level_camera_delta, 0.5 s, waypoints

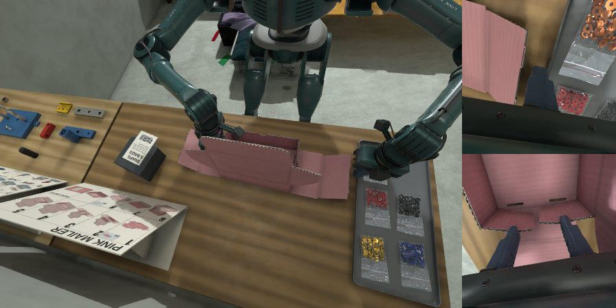R -134 617 314, 1 100 -1, -15 -1 -99, 56. L 269 656 220, -18 98 4, 95 19 -26, 0. Base. Camera 702, -14 90 42, 99 16 0

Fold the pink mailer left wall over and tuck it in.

R500515502502500500501 L496516487500501502500 B500500500
